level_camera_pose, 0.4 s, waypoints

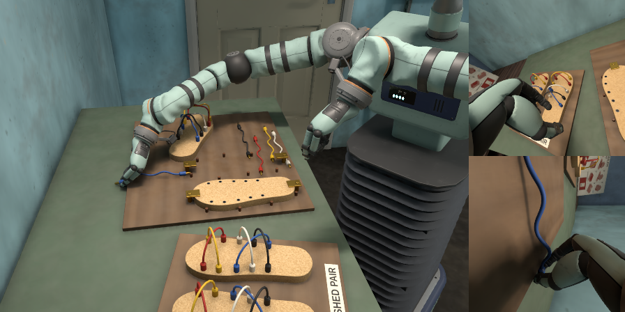R -287 618 808, -64 76 -9, 14 0 -99, 3, tips 12 29 105, 13 51 107, 6 38 54. L 153 418 638, -11 98 18, 71 -4 70, 15, tips 12 -20 105, 13 -59 105, 6 -36 62. Base. Camera 632, 0 56 83, 100 0 0
R428654452436576491514500401003t500500500i500500500m500500500 L538604410489598518571496570015t500500500i500500500m500500500 B500500500

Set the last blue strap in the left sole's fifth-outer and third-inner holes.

R428654452436576492513500401011t500494500i499507499m500498503 L539604410489598518571496570015
